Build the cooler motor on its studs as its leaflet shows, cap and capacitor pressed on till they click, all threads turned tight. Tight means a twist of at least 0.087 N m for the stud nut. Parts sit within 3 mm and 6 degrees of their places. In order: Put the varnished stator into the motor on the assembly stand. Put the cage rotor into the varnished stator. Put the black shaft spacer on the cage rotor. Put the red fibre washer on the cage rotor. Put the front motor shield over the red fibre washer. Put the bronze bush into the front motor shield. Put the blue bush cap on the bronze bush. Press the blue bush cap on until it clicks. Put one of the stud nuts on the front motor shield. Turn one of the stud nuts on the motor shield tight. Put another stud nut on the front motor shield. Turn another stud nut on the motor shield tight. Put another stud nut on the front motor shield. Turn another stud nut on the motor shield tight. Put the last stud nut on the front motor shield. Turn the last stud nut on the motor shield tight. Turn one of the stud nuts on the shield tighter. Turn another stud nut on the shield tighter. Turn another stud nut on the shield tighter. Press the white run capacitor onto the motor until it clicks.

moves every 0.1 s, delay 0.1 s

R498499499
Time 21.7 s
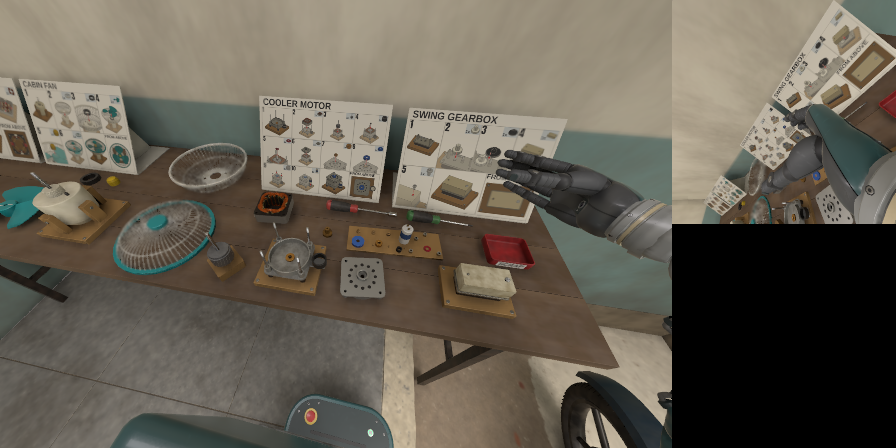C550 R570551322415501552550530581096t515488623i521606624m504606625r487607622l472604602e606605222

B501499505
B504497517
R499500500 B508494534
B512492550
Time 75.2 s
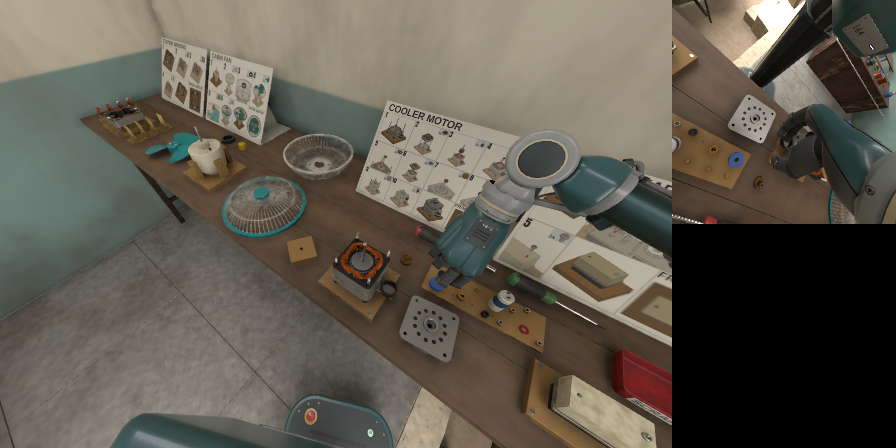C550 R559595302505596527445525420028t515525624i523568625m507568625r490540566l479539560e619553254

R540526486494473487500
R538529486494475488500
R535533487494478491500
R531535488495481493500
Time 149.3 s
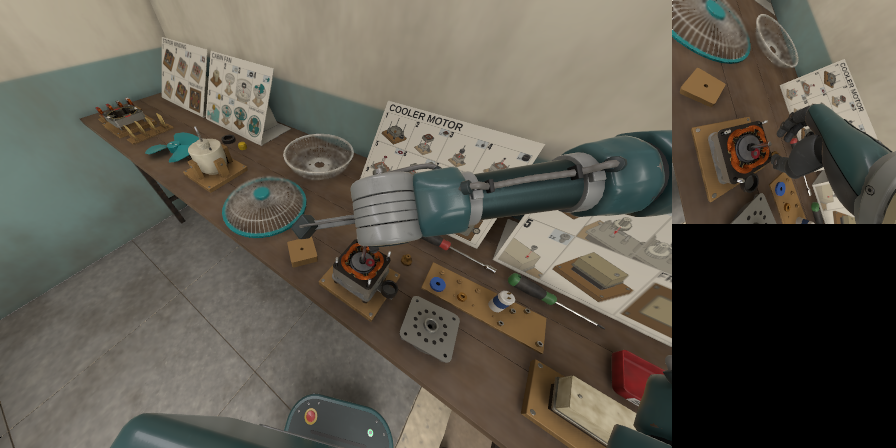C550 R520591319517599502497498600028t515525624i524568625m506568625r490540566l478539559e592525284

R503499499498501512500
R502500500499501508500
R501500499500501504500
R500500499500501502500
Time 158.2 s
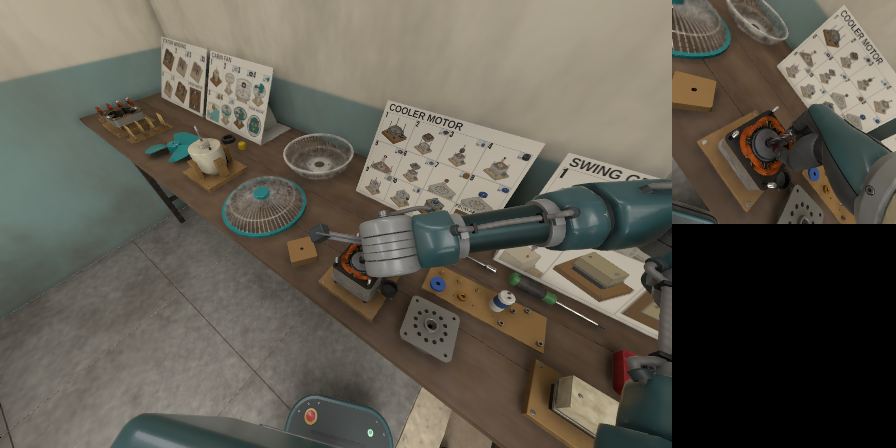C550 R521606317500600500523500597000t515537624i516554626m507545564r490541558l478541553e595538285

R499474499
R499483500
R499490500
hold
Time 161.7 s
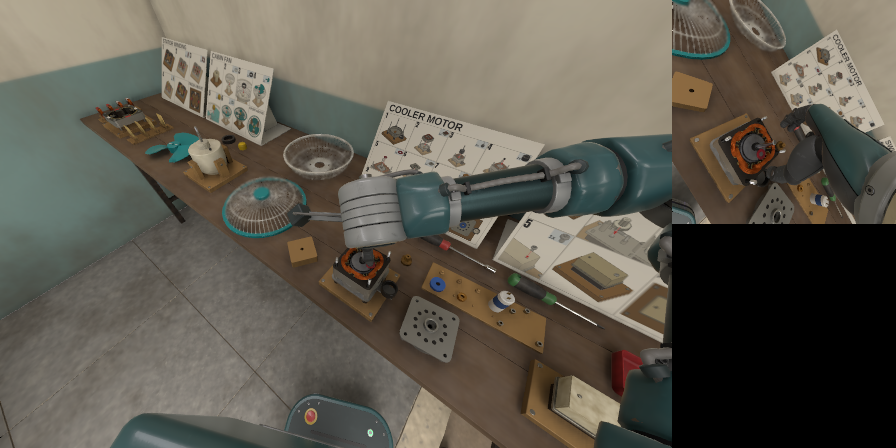C550 R520594318517599497518500598065t515508625i524588626m506589625r490540566l479539560e588528288

R494501500498496488500t500510500i500489500m500488500
R494501500499495488500t500509500i500488500m500488500
R494502500499495488500t500505500i500491500m500491500
R494502500499496487500t501511497i499493498m500494498r500500499l500501499
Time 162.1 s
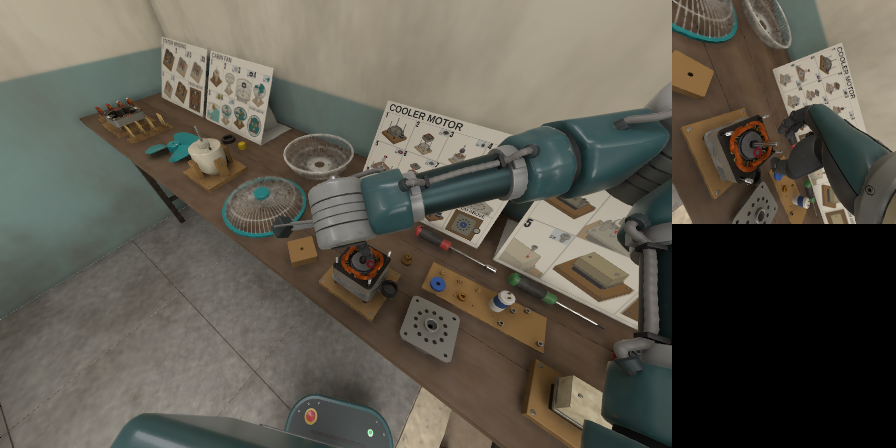C550 R519594318532595496513500599040t515521625i524576626m506576626r490540566l479539560e578524293

R495502500499496487500t500501500i500497500m500498500r500500501
R494503500499496488500t500505499i500496499m500497499r500501500
R494504499499496488500t502518495i499490498m499490497r500501498l500500498
R494503499500496487500t500499500i500499500m499500500r500501500l500500501
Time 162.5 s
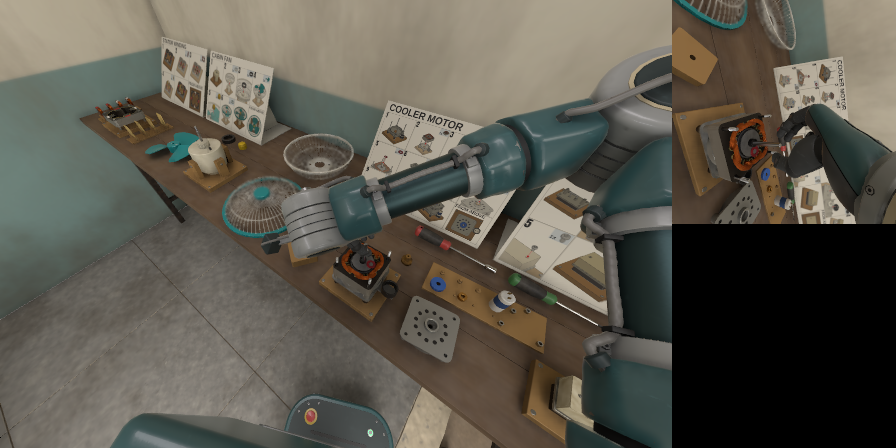C550 R518595318551586497506500600025t515528624i523567625m506568625r490540566l479539559e568522296

R495503500500496487500t501510497i500495499m500495499r500500499l500500499
R496504499500495488500t499489503i501504501m501504502r500499501l500500501e475496504
R497504499500495488500t499493502r500499501e474492502
R497504499501496487500t499490502i500504501e477502505
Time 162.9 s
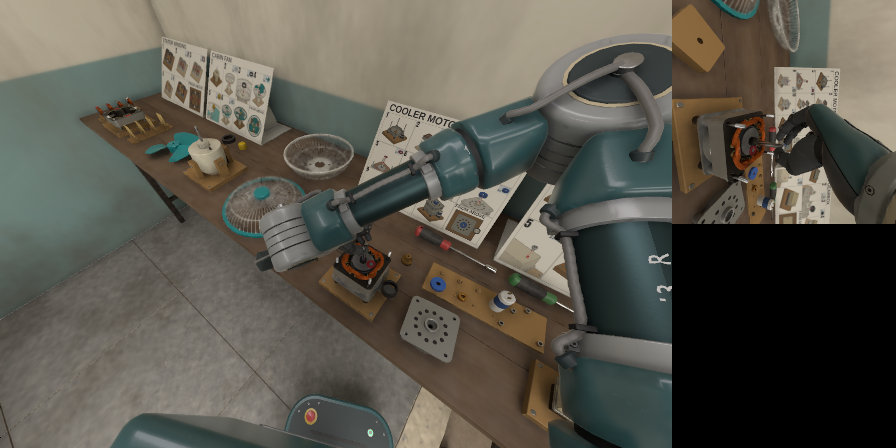C550 R517596319566575500500500600011t516536622i523562624m506563624r490541565l478539559e557521299

R497505499501496487500t500497501i500502501l501500501e482512507
R498506498501496488500e488519508
R499505498501496488500e489519507
R498504498501496490500
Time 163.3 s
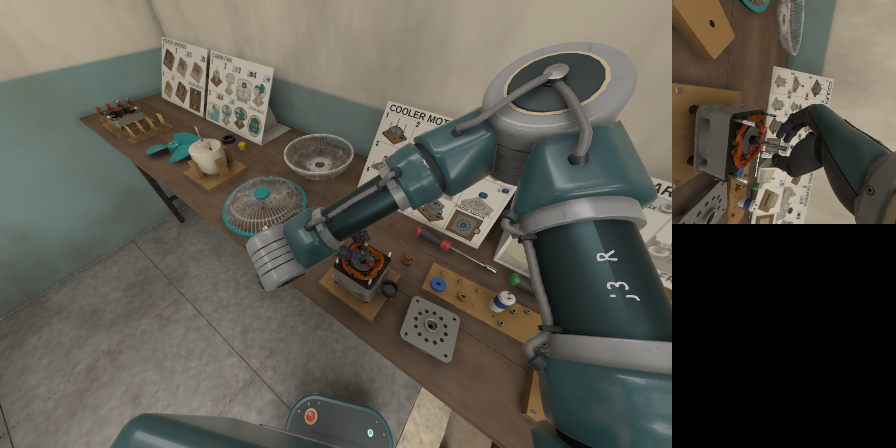C550 R516598319579561505494500600024t515527625i524566625m507566625r490540566l479539560e549525301

R498504498501497492500
R499502499501498494500e488498500
R499502499
R499500499500500499500
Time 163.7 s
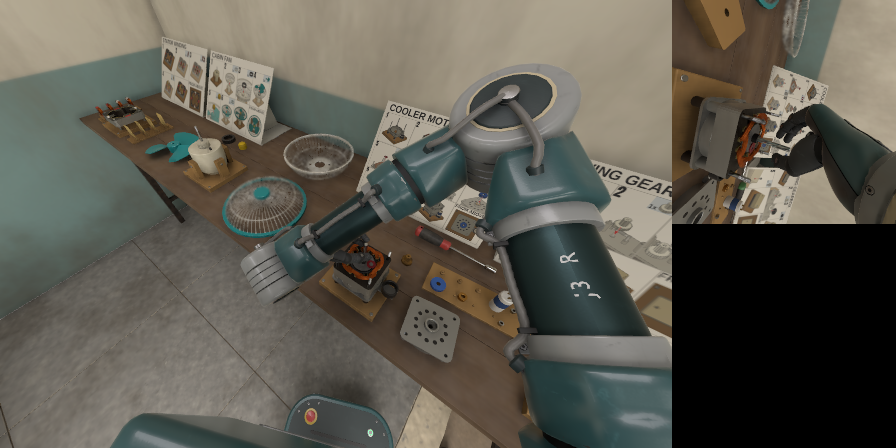C550 R516599318586551509490500599023t515528625i524566626m507566625r490540566l479539560e544527302

hold
hold
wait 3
R500501499
R500502500
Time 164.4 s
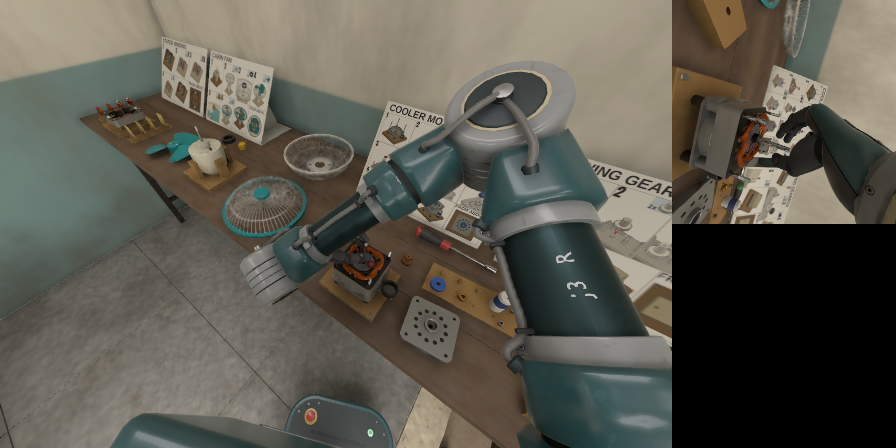C550 R516599318586550509490500599023t515528625i524566626m507566625r490540566l479539560e543527302

R500502499
hold
hold
hold
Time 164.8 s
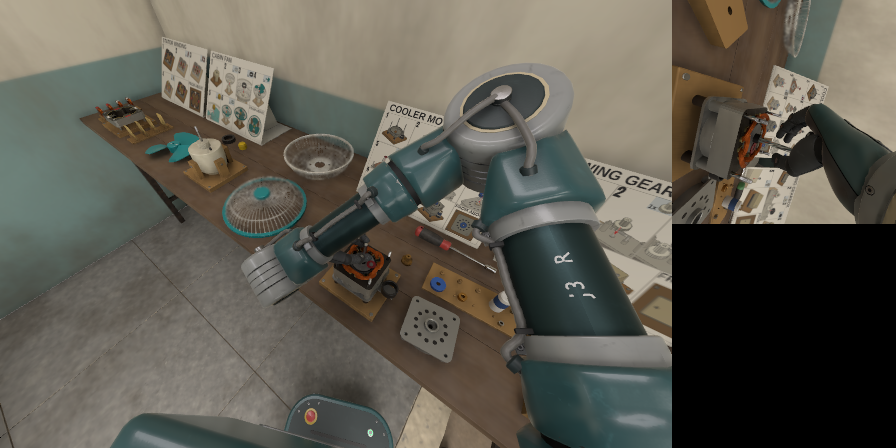C550 R516600318586550509490500599023t515528625i524566626m507566625r490540566l479539560e543528303

Rt500507500i500494500m500496501
hold
Rt500507500i500494500m500495500
Rt500506500i500494500m500494500
Rt500506500i500494500m500494500
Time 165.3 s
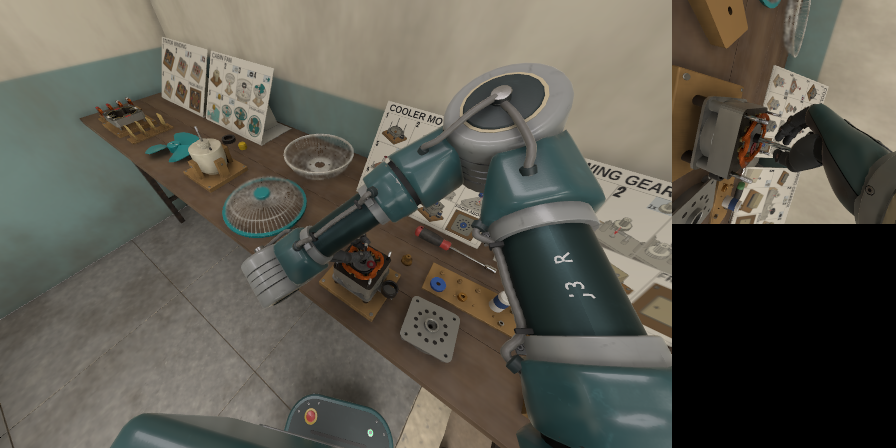C550 R516600318586550509490500599011t515535625i524560626m507561626r490540566l479539560e543528303

Rt500506500i500494500m500494500
Rt500500499i500498499m500494499
Rt500502499i500497499
R500500500t502522492i498489496m499492496r500500498l500500499
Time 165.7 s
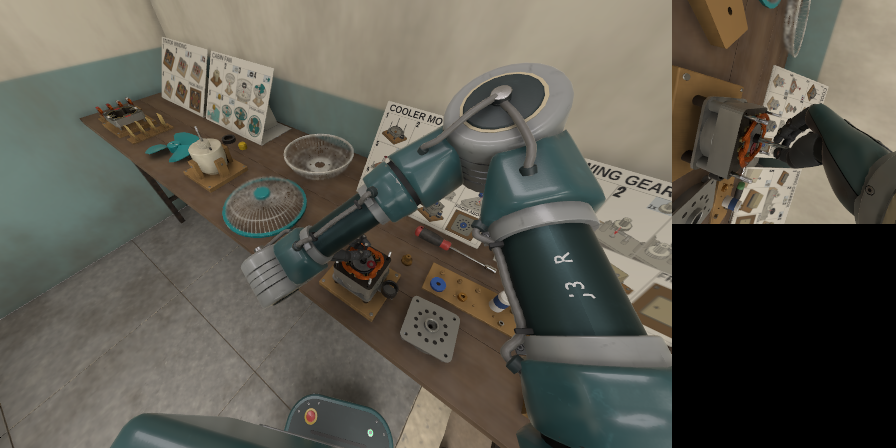C550 R516600318586550509490500599004t515537626i524556626m507555626r490540566l479539560e543528303

Rt504539481i496482492m498486491r500500497l500500497
Rt507548470i494476488m498480487
Rt507546471r500500497l501500497
R500500499i491475487r500500497
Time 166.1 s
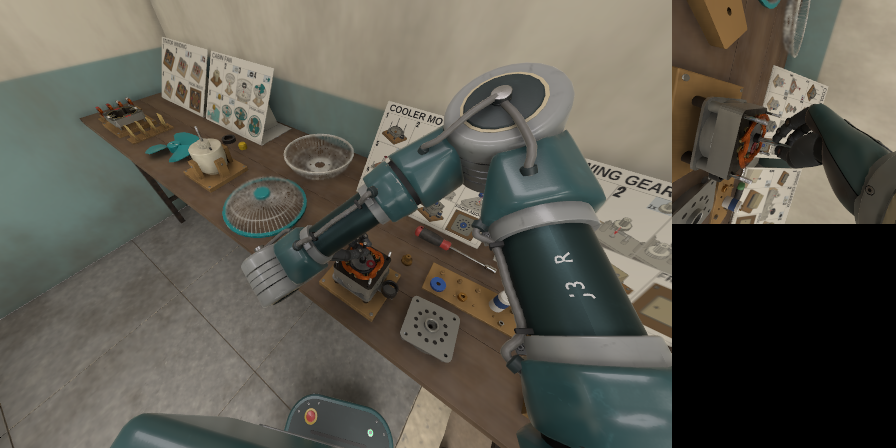C550 R516600319586550509490500599000t515541624i526556626m504553625r490540563l479539557e543528303

Rt507543473i493473486r500500497l501501498
R496499500500499500500t506538476m499489492r500500497l500500498
Rt505534478i493473486m500493496l500500498
Ri493473485m500494496r500501497l500500498
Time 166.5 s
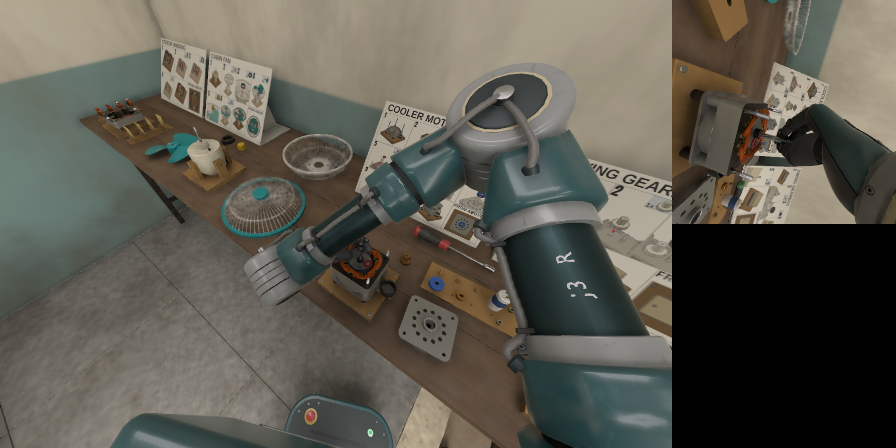C550 R517600318586550509490500599000t516548622i524554626m505541618r490540560l479540554e543528303

Rt502519491i497486494m500497498r500500499l500500499
Rt500501500i499500500m500501500r500500501l500500501
Rt500500499i499501500
R493500500t500500499i499502500m500502500
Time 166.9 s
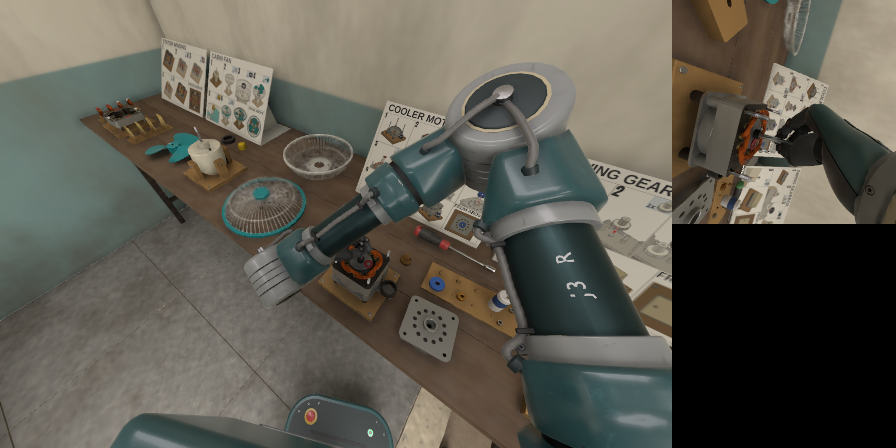C550 R517600319586549509490500599000t516545623i524555626m505541618r491540559l479540554e543528303

Rt500500499i500502500m500503500
Rt500500499i500503499m500504500
Rt499491501i500508500m501516504r500500502l500500502
Rt499481501i500512500m501524505r500501504l500500503
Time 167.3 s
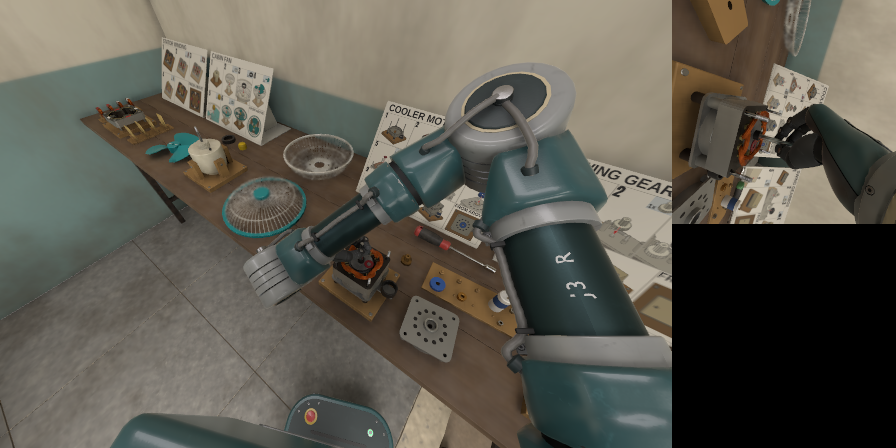C550 R517600319586550509490500599000t517543623i524558626m505543618r490540560l479540554e543528303

Rt498478501i500510500m502529505
Rt499486500m501518503r499501503
Rt500497501m500504502l500500502
Rt500502500m500496501r500500502
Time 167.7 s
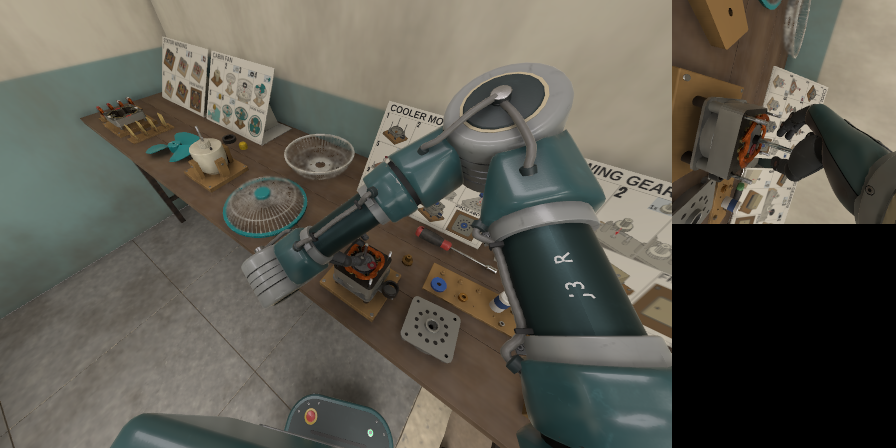C550 R516600319586550509489500599035t515522624i524569625m507574625r490541564l478540557e543528303

hold
Rl501499501
hold
hold
R500497499501501504500
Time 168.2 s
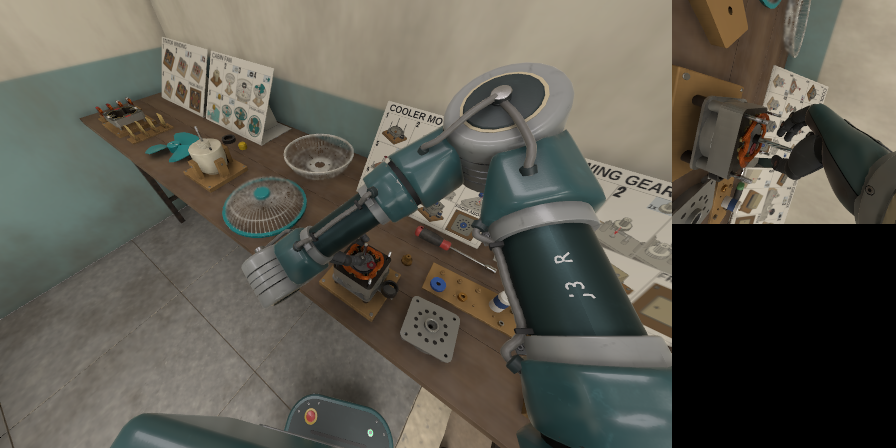C550 R517600319586550509489500599030t515524624i524570625m507569625r490541566l479539559e543528303

R500494499502502509500e519502500
R501491499502502513500e527502499
R502489499502503516500e528493495
R502488500503504518500e525482491
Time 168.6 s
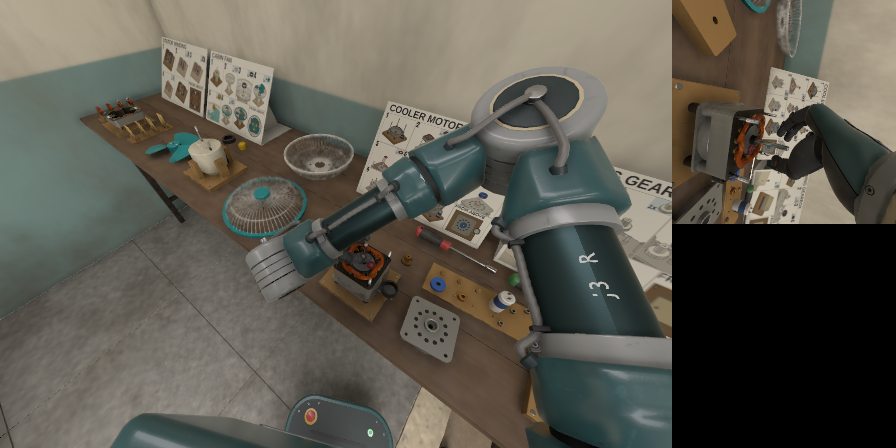C550 R517598318578562509492496600030t515524624i524570625m507569625r490541566l479539560e550528302

R502488499502504518500e523478488
R502489498502505517500e523478487
R502489498502505517500e525481486
R503489499501505518500e529488486
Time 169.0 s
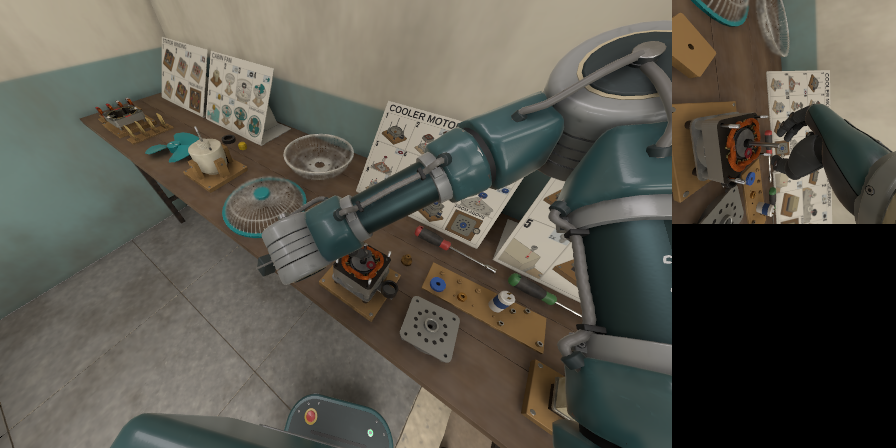C550 R517594318560580507500492600030t515524624i524570625m507569625r490541566l479539560e560520298

R504489499500505518500
R504491498500505517500
R504494498500505517500
R505496498500506517500
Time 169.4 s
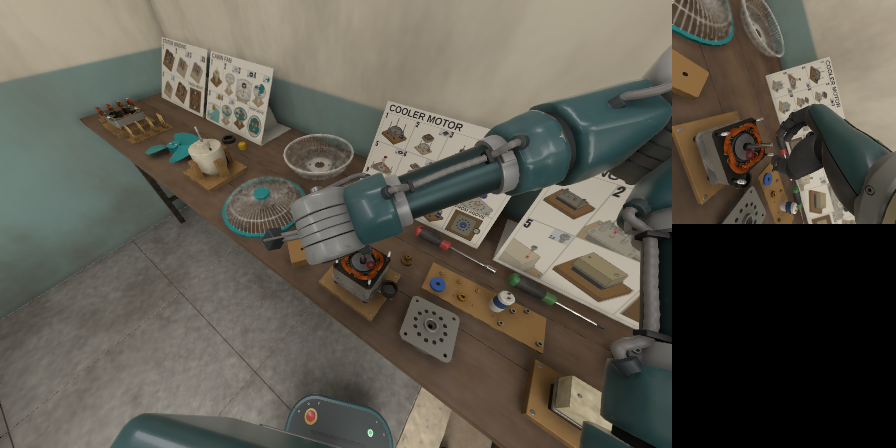C550 R518590318538592504509492599030t515524624i524570625m507569625r490541566l479539560e573517292

R506498497500506517500
R506499497500506517500
R505499497499506517500
R504499498499505513500e527517487
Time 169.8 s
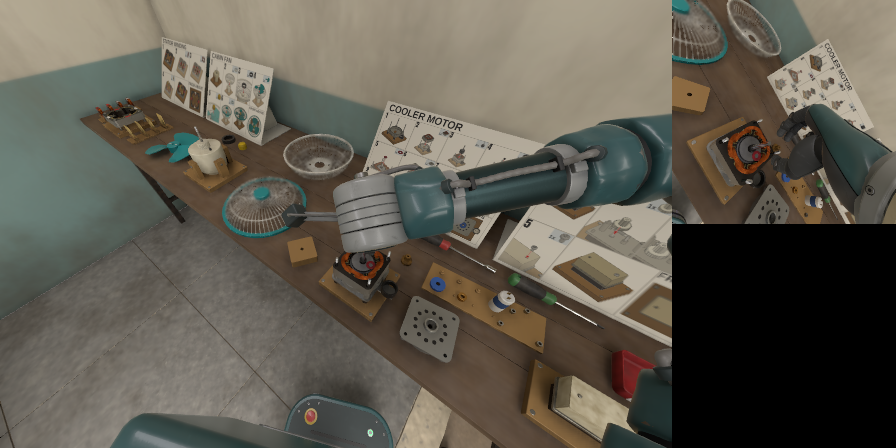C550 R520590317513599502520496598030t515524624i524570625m507569625r490541566l479539560e587522286

R503500498499503509500
R501500498499501505500
R500499498500501503500
hold
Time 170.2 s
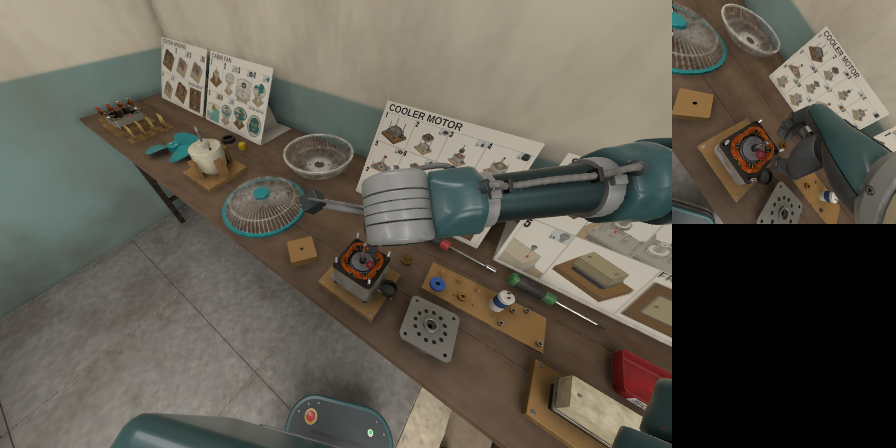C550 R521590316501600500523500597030t515524624i524570625m507569625r490541566l479539560e595527282

hold
hold
Rt500496501i499505501m499496498
Rt500485502i497517502m498483486
Rt500473501i496528501m499476469
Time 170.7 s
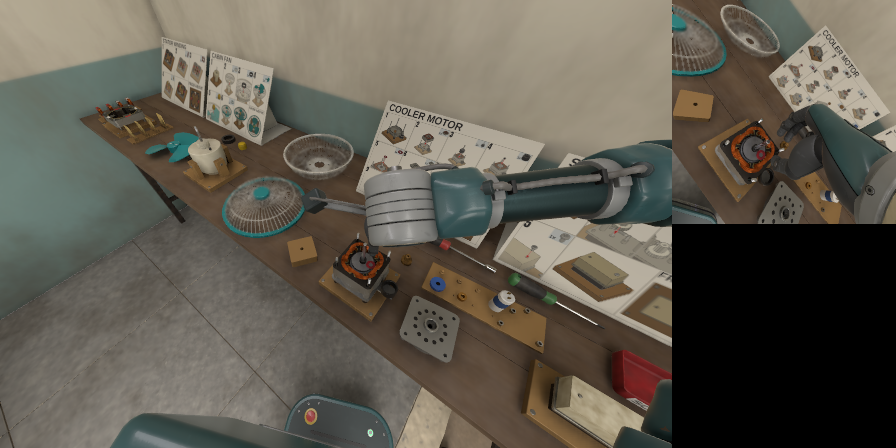C550 R521590316500600500524500597032t515522625i523573626m506566624r490541566l479539560e596527282

Rt500470498i495528497m501480460
R499500500t500478497i494519496m501493469
Rm501499481
Rm500500491
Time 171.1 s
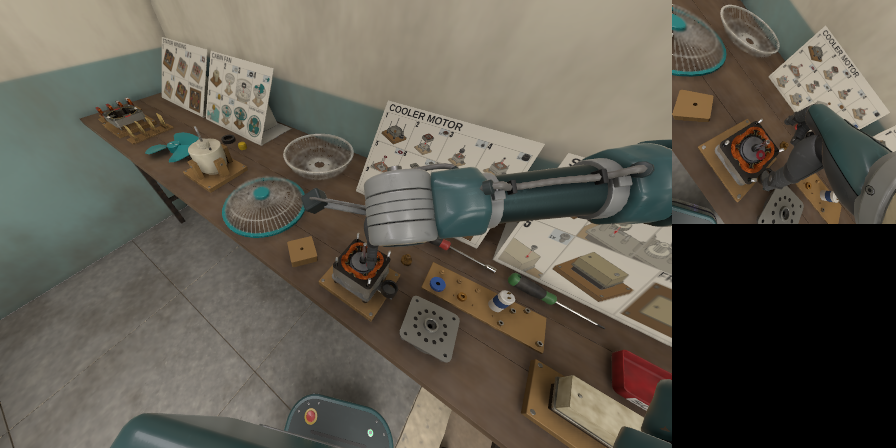C550 R521590316500600500524500597068t515490624i517602625m506544581r490541566l479539560e596527282

hold
hold
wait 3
Rt501505501i500495501
Rt501511501i500489501
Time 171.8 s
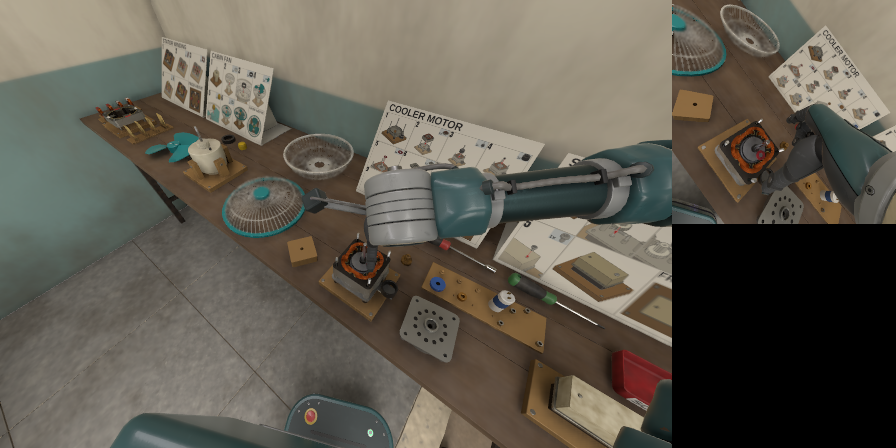C550 R521590316500600500524500597071t515488623i515605624m506543574r490541566l479539560e596527282

Rt500513501i499488501
Rt500511499i500491499
Rt500510494i500491492
Rt500506495i500495495
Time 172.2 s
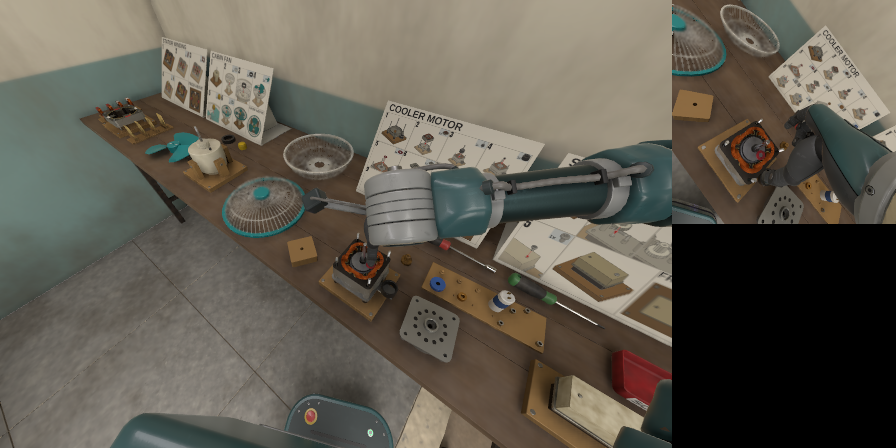C550 R521590316500600500524500597051t515502624i515592625m506543574r490541566l479539560e596527282

Rt500504498i500498500
Rt500505500i500495499m500500497r500500498l500500498
Rt500501498i500499499m501500500r500499500l500501500
Rt500504497i500497498m500500499r500500499l500500499
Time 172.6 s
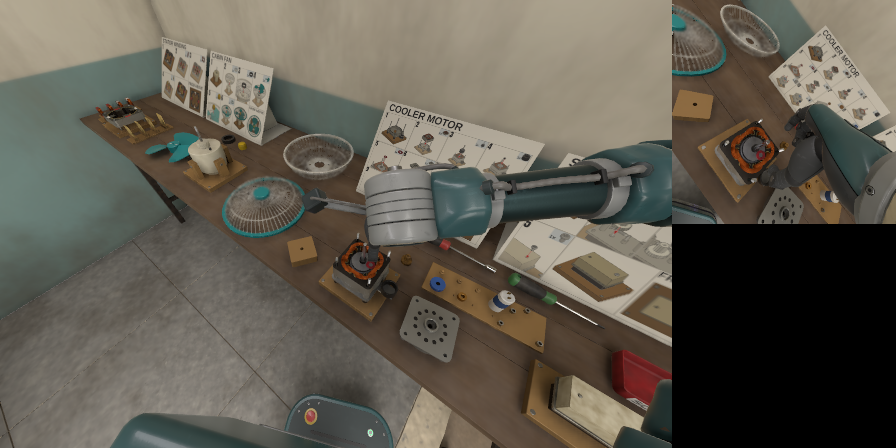C550 R521590316500600500524500597040t515509620i515585622m506543574r490541565l479539559e596527282

Rt500504498i500498500m500500497r500500497l500500498
Rl501500497
Rm500500497r500500497
Rm500500497r500500497l501501498
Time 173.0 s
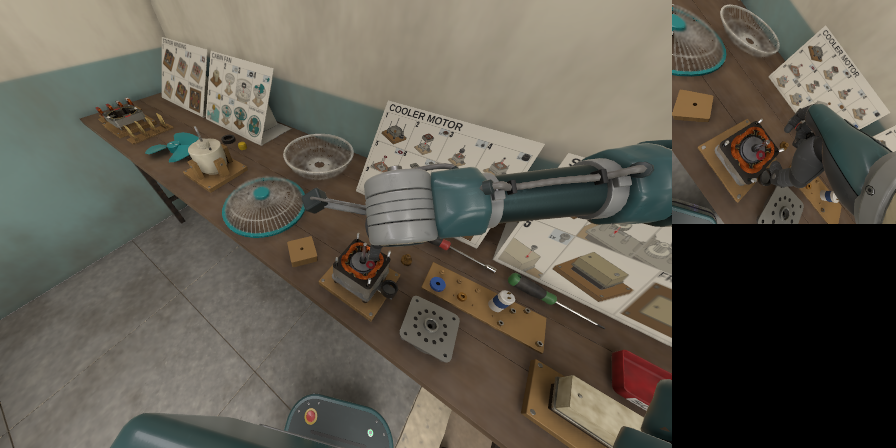C550 R521590316500600500524500597033t515514618i515581620m506543571r490540563l479539557e596527282

Rm500500497l500500498
Rm500500497r500500497l500500498
Rm500500497r499501498l500501498
Rm500501498
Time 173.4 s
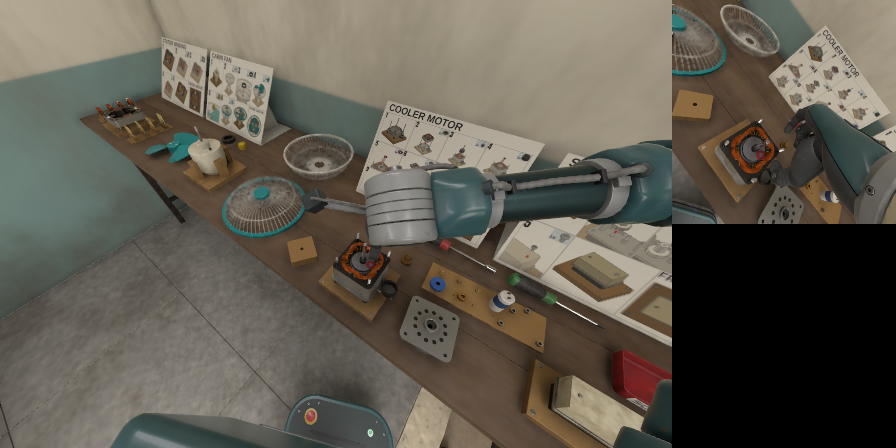C550 R521590316500600500524500597032t515515618i515580620m506544567r491540559l479540554e596527282

Rm500501498r500501499l500501499
Rr500501499
Ri501499501r500501499
hold
Ri501499501
Ri501499501
Ri501498501
hold
Ri501498501
hold
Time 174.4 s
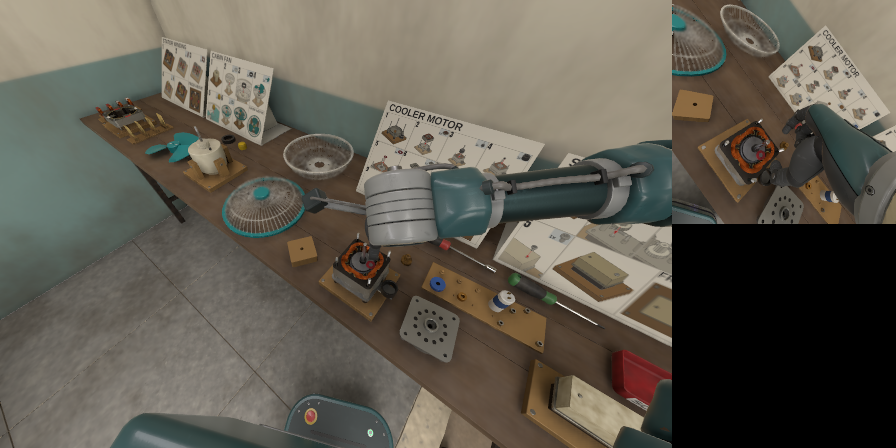C550 R521590316500600500524500597031t515515618i517578622m506545564r490542558l479541553e596527282

Ri501498501
Ri501498501
hold
Ri501497500
Ri501497500
Ri501497500
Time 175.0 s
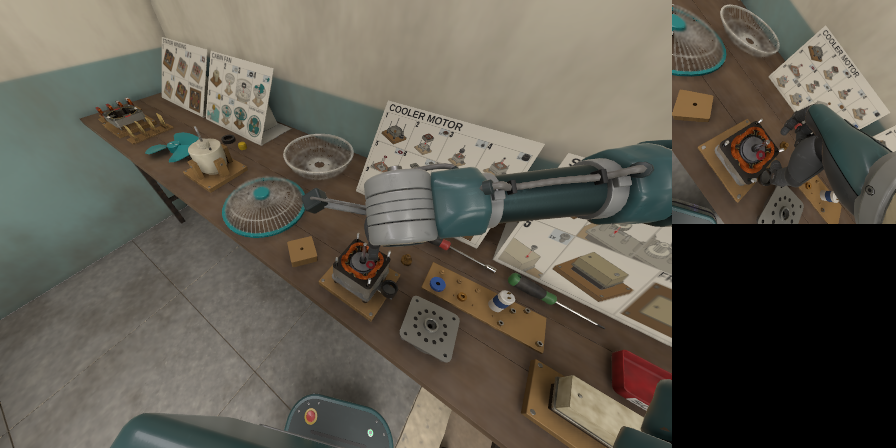C550 R521590316500600500524500597030t515515618i519575624m506545564r490542558l479541553e596527282

Ri501497500
Ri501497500
Ri501497500
Ri501497500
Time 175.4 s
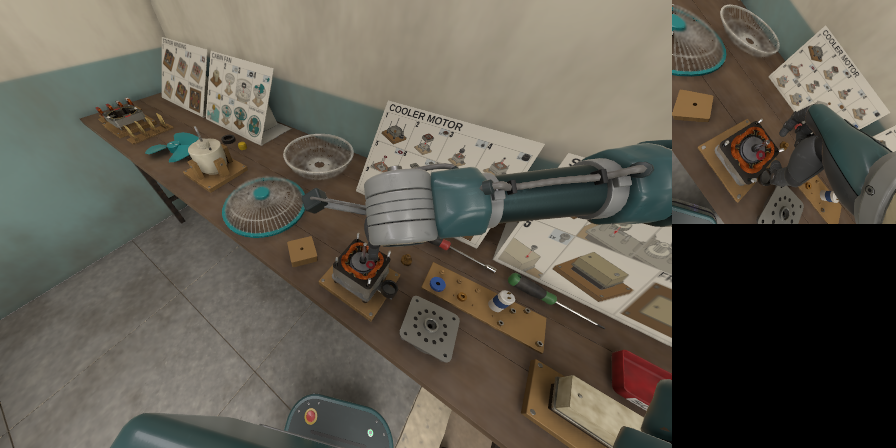C550 R521590316500600500524500597028t515515618i520571624m506545564r490542558l479541553e596527282

Ri501497500
Ri501497500
hold
Ri501496499
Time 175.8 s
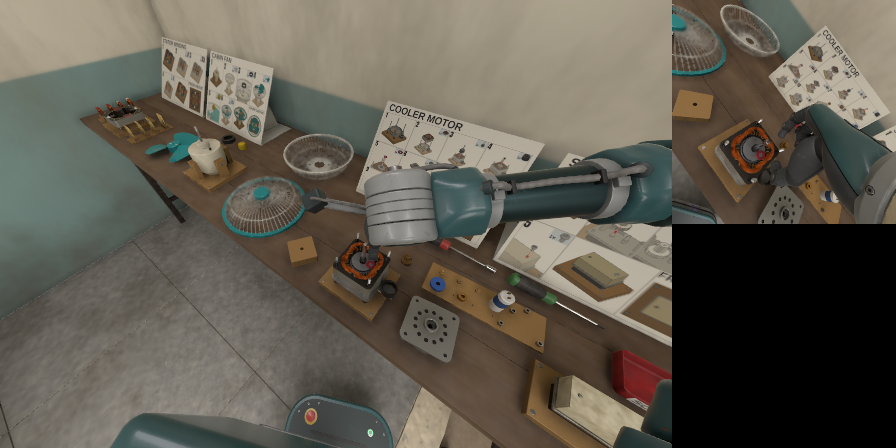C550 R521590316500600500524500597026t515515618i521567624m506545564r490542558l479541553e596527282

hold
Ri500496499
hold
Ri500497500
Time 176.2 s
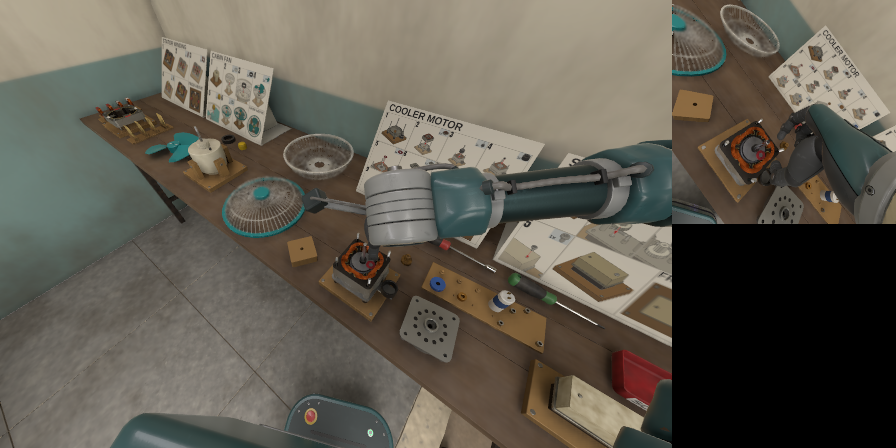C550 R521590316500600500524500597024t515515618i522562623m506545564r490542558l479541553e596527282

Ri500497500
Ri500497499
Ri500497499
Ri500497499
hold
Ri499497499
hold
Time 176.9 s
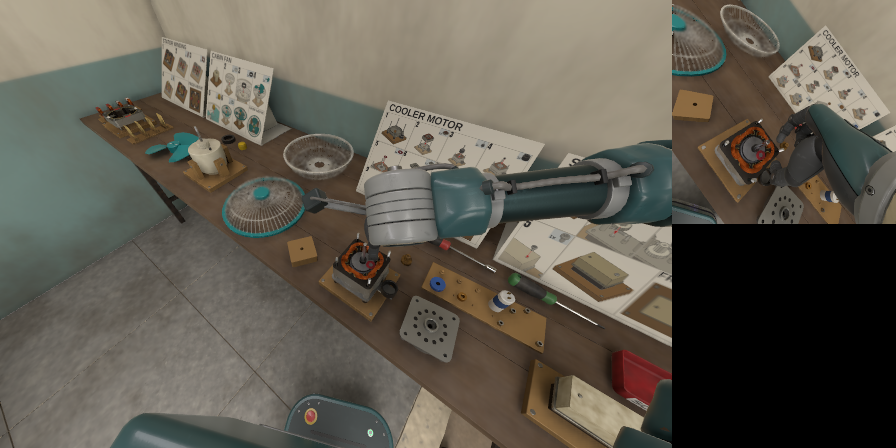C550 R521590316500600500524500597020t515515618i521556621m506545564r490542558l479541553e596527282

Ri500497499
hold
Ri500498500
Ri500498500
Ri499498499
Ri500497499
Ri500497499
hold
Ri499497499
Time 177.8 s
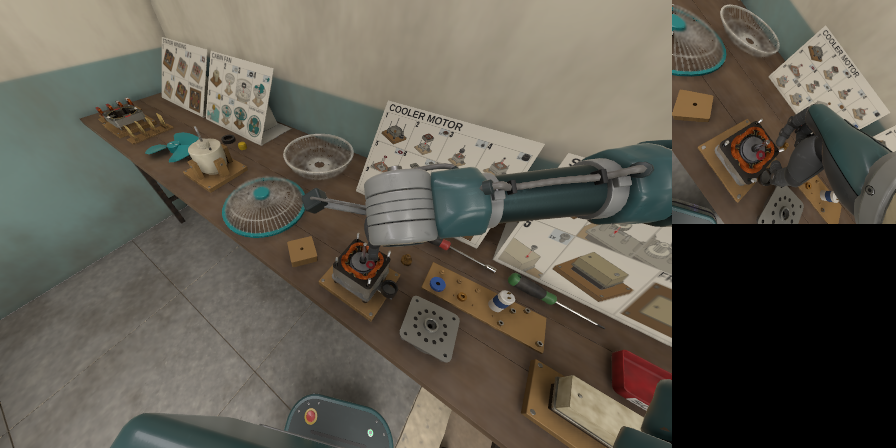C550 R521590316500600500524500597018t515515618i521551620m506545564r490542558l479541553e596527282

hold
Ri500497499
Ri500497499
Ri500497499
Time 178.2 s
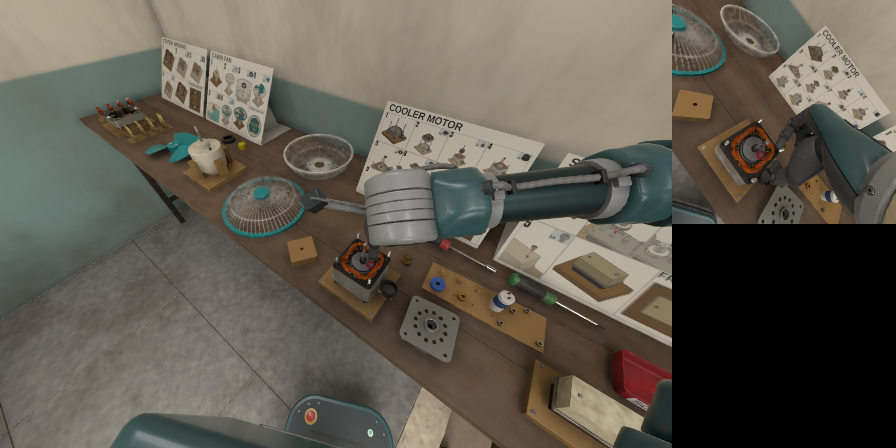C550 R521590316500600500524500597016t515515618i521547618m506545564r490542558l479541553e596527282

Ri500497499
Ri500497498
Ri500497498
hold
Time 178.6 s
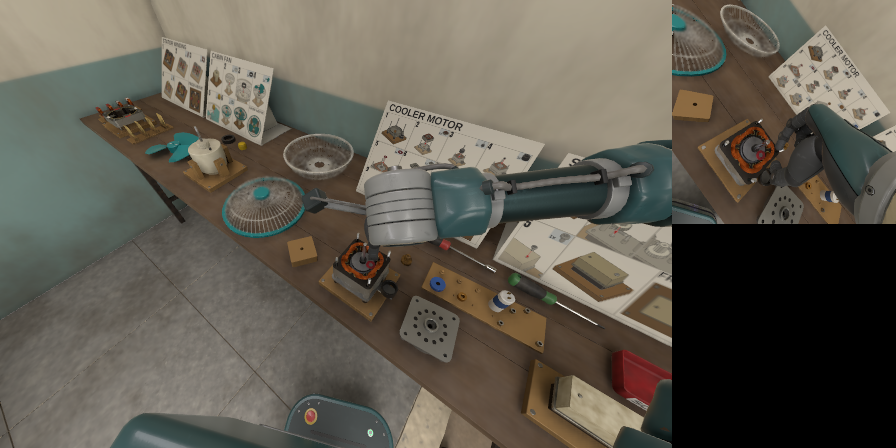C550 R521590316500600500524500597014t515515618i521542616m506545564r490542558l479541553e596527282

hold
Rt489507499i500503502
Rt486509498i501503502
Rt489509498i501503502
Rt495506499i500503502
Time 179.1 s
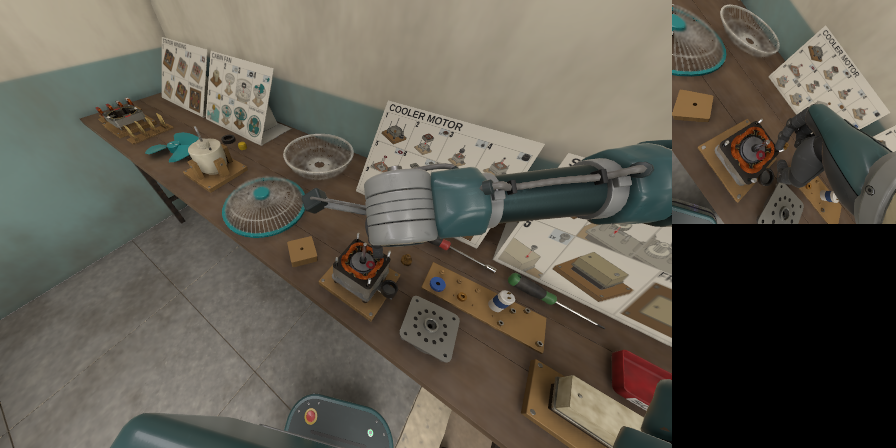C550 R521590316500600500524500597008t504522617i521544618m506545564r490542558l479541553e596527282

Rt498502501i500503502
Rt499501502i500503502
Rt499501502i500503502
Ri500504502
Rt499501501
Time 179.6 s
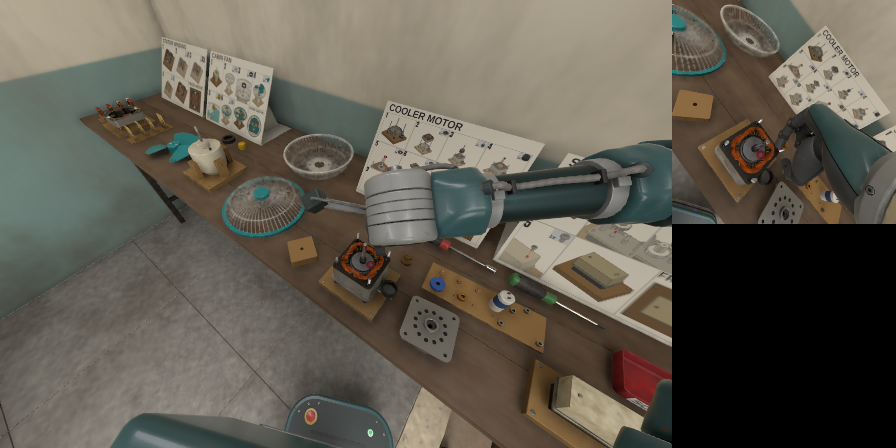C550 R521590316500600500524500597006t501525618i521548620m506545564r490542558l479541553e596527282

Rt499501501i500504501
Rt499501501i500504501
Ri500504501
Rt500501501i500504501
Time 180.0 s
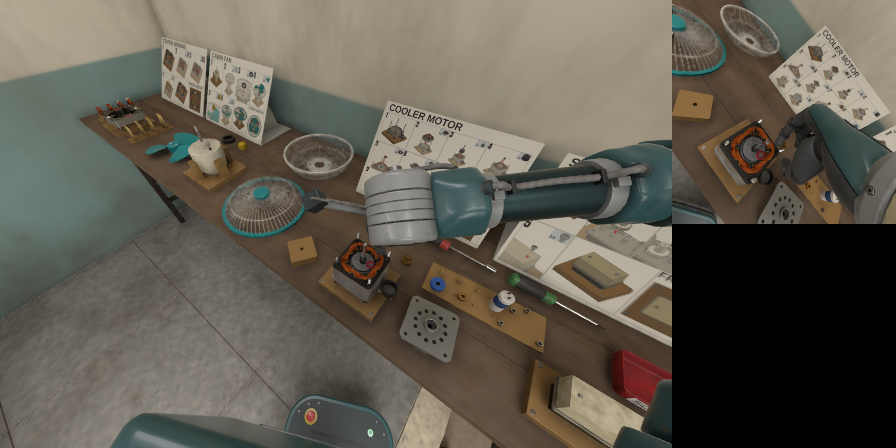C550 R521590316500600500524500597008t500526619i521553622m506545564r490542558l479541553e596527282

Rt500501501i500504501
Ri500504501
Rt500501501i500504501
Rt500502501i500504501
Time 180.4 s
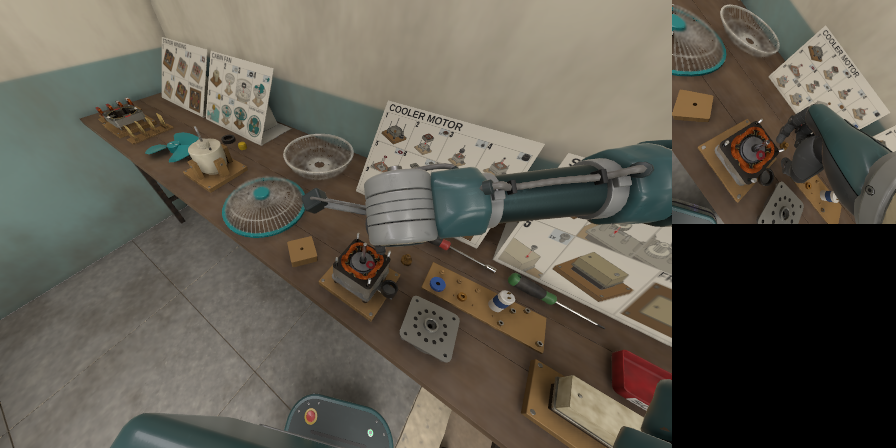C550 R521590316500600500524500597009t499527620i521558623m506545564r490542558l479541553e596527282

hold
Rt500502501
Rt500502501
Rt501503500
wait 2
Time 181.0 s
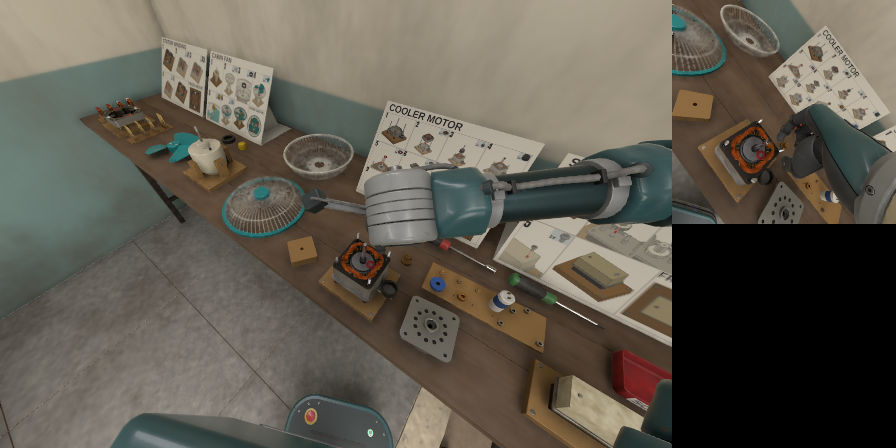C550 R521590316500600500524500597007t500531622i521562624m506545564r490542558l479541553e596527282

Rt501504500i500496499
Rt502508498
Rt502508498
Rt503508498i500496499
Rt502506499i500496499
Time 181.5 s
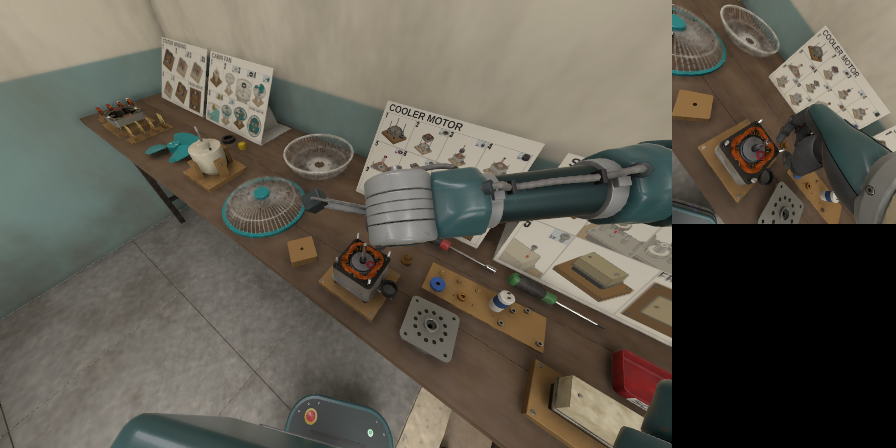C550 R521590316500600500524500597000t502538620i521558623m506545564r490542558l479541553e596527282

Rt501505499i500496499
Rt501505499i500496499
Rt501505499i500496499
Rt501505499i500496499
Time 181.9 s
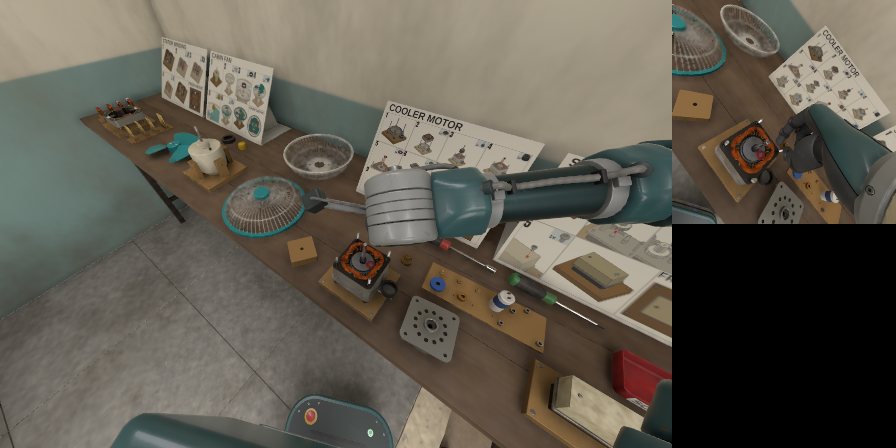C550 R521590316500600500524500597000t504545619i521553622m506545564r490542558l479541553e596527282

Rt501505498i499497498
Rt501505498i499497498
Rt501505498i499497498
Ri500497498
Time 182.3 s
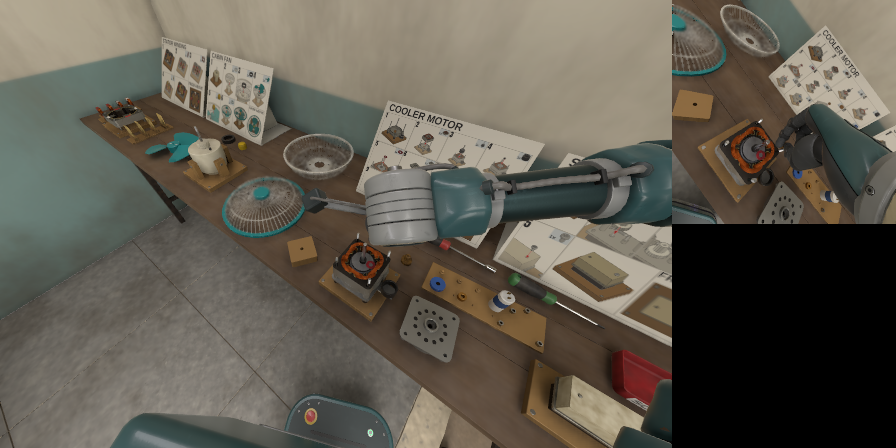C550 R521590316500600500524500597000t505551617i520548620m506545564r490542558l479541553e596527282

Rt501504499i500497498
Ri500497498
Rt501504499i500497498
Rt501504499i500497498
Rt501505498i500497498
Ri500497498
Rt501505498
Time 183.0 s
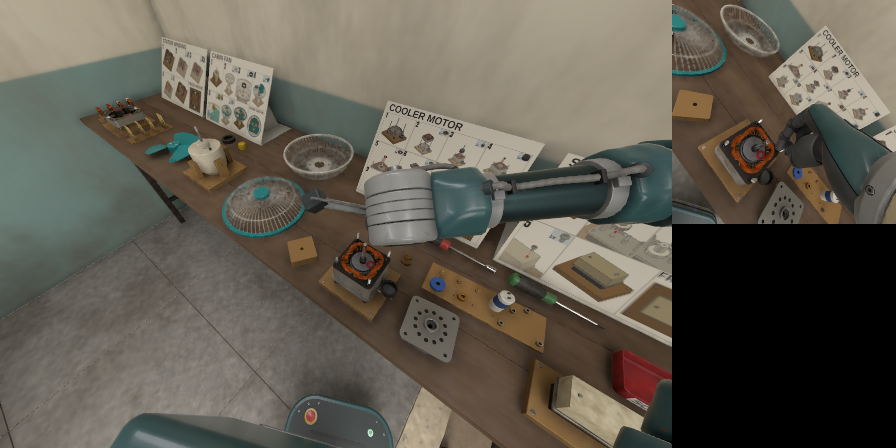C550 R521590316500600500524500597000t506554617i520542616m506545564r490542558l479541553e596527282

Rt501498502i500507505m500499501
Rt500479508i500528513m500500502r500500501
Rt502458510i497549512m500498506r500500502l501500502
Rt505449505i497548504m500500506r500499506l501498503
